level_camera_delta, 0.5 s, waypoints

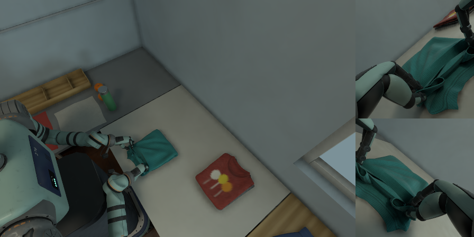R -204 946 327, 10 95 30, 77 -26 58, 0, tips 12 31 105, 19 40 105, 4 41 107. L -281 946 455, 31 95 -3, -85 26 -46, 1, tips 14 -24 104, 18 -37 104, 3 -36 104. Base. Camera 980, -2 83 56, 100 3 0

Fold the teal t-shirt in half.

R500500500500500500544t501478499i499527501m500526499 L500499500500500500542t499515500i500471502m501471502 B500500500
